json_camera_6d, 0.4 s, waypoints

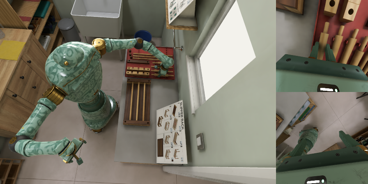R -353 348 915, -4 43 90, -51 77 -38, 110. L 201 -166 1488, -26 40 88, 6 -90 43, 22. Base. Camera 1297, 3 -43 -90
{"right": {"position": [-0.353, 0.348, 0.915], "rotation": [0.859, 0.475, -0.191, -0.511, 0.769, -0.384], "gripper": 0.110}, "left": {"position": [0.201, -0.166, 1.488], "rotation": [-0.965, -0.159, -0.207, 0.056, -0.901, 0.430], "gripper": 0.022}, "base": [0.000, 0.000, 0.000]}

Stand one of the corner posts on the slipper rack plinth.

{"right": {"position": [-0.354, 0.347, 0.915], "rotation": [0.859, 0.475, -0.192, -0.511, 0.769, -0.384], "gripper": 0.110}, "left": {"position": [0.197, -0.172, 1.426], "rotation": [-0.980, -0.148, -0.129, 0.079, -0.899, 0.430], "gripper": 0.000}, "base": [0.000, 0.000, 0.000]}
